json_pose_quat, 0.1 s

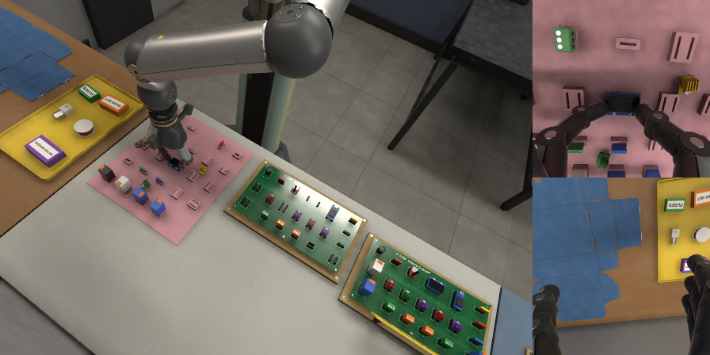R 536 -449 333, 0 0 -100, 0 100 0, 126, tips 0 -75 145, 23 74 147, 0 74 147, -23 74 147. L 485 88 31, 0 5 -100, -5 100 5, 27, tips 0 23 145, 23 -103 129, 0 -21 147, -23 -103 129. Base. Camera 795 484 728, -51 -21 -84, -56 82 13
{"right": {"position": [0.536, -0.449, 0.333], "rotation": [0.001, 0.000, -1.000, -0.001], "gripper": 0.126, "thumb": [0.000, -0.075, 0.145], "index": [0.023, 0.074, 0.147], "middle": [0.000, 0.074, 0.147], "ring": [-0.023, 0.074, 0.147]}, "left": {"position": [0.485, 0.088, 0.031], "rotation": [0.000, -0.023, 0.999, 0.023], "gripper": 0.027, "thumb": [0.000, 0.023, 0.145], "index": [0.023, -0.103, 0.129], "middle": [0.000, -0.021, 0.147], "ring": [-0.023, -0.103, 0.129]}, "base": [0.000, 0.000, 0.000]}

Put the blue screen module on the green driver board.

{"left": {"gripper": 0.018, "thumb": [0.000, 0.018, 0.145], "index": [0.023, -0.102, 0.129], "middle": [0.000, -0.018, 0.147], "ring": [-0.023, -0.102, 0.130]}}
